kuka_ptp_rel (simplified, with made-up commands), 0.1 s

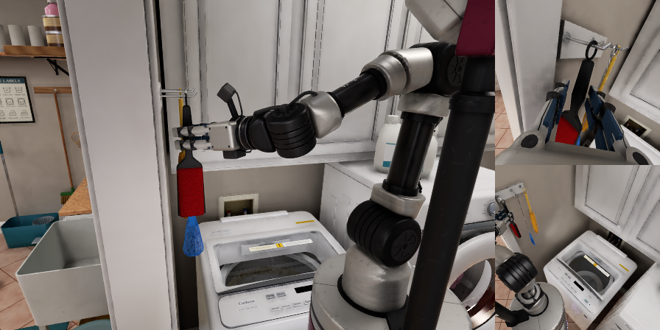R joints -33 -16 131 -94 57 -67, 469 27 1664, 89 -42 -18, -43 -90 0, 40. Torso joints 380. Camera 217 625 1802, 19 -93 -30, -98 -20 1

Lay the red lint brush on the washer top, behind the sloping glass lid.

PTP_REL {A1 0.20, A2 0.09, A3 -0.05, A4 -0.08, A5 -0.19, A6 0.05}
